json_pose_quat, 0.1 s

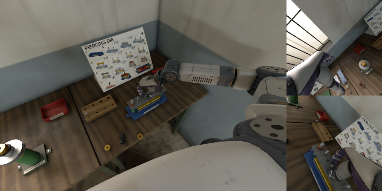R 490 -213 967, -3 3 -100, 76 65 0, 26, tips 15 26 124, 24 67 125, 7 67 125, -10 41 65, -22 40 59. L 357 514 1380, 0 0 -100, -100 0 0, 96, tips 15 12 123, 21 -106 124, 4 -106 125, -13 -107 122, -28 -104 102. Base. Head -24 53. Camera 117 -30 1514, 55 -24 -80, -41 -91 0
{"right": {"position": [0.490, -0.213, 0.967], "rotation": [0.021, -0.421, -0.907, -0.010], "gripper": 0.026, "thumb": [0.015, 0.026, 0.124], "index": [0.024, 0.067, 0.125], "middle": [0.007, 0.067, 0.125], "ring": [-0.010, 0.041, 0.065], "little": [-0.022, 0.040, 0.059]}, "left": {"position": [0.357, 0.514, 1.380], "rotation": [0.000, -0.707, 0.707, 0.000], "gripper": 0.096, "thumb": [0.015, 0.012, 0.123], "index": [0.021, -0.106, 0.124], "middle": [0.004, -0.106, 0.125], "ring": [-0.013, -0.107, 0.122], "little": [-0.028, -0.104, 0.102]}, "base": [0.000, 0.000, 0.000], "head": [-0.420, 0.929]}

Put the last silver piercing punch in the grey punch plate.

{"right": {"position": [0.490, -0.212, 0.980], "ring": [-0.010, 0.041, 0.066], "little": [-0.021, 0.039, 0.059]}}
